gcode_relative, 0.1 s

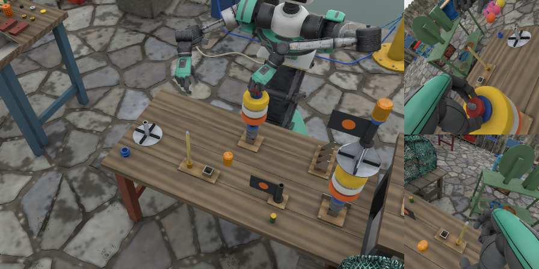R 609 -243 411, -3 33 -94, 100 9 0, 39, tips 15 10 115, 15 84 116, 6 43 74, -10 40 66, -22 40 59. L 458 -2 362, 1 1 -100, -86 51 0, 30, tips 15 -23 124, 24 -69 125, 6 -68 125, -10 -43 56, -22 -42 50. Base. Camera 1692 352 1523, -58 -30 -76, -44 90 -2

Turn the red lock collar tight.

T1 G91 G1 X0.0 Y0.0 Z0.0 A0.0 B0.0 C0.0 S39.1
T2 G91 G1 X-0.3 Y0.1 Z-0.2 A0.0 B0.2 C-9.0 S15.5
